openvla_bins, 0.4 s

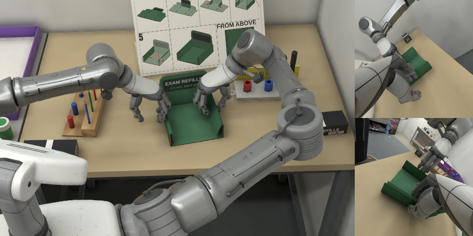R 105 -26 1560, 1 71 70, -99 12 -10, 16, tips 16 36 133, 25 65 134, 6 69 135, -11 66 131. L -78 -2 1507, 3 71 70, -99 10 -5, 36, tips 14 -25 134, 25 -76 135, 6 -78 136, -12 -77 132. Base. Camera 1107, -3 -71 -70

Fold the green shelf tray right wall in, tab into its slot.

128 131 130 128 131 125 0 128 133 127 128 127 128 128 127 128 128 126 127 128 128 128 128 128 128 88 128 128 128 128 128 128 128 129 127 128 128 128 128 128 128
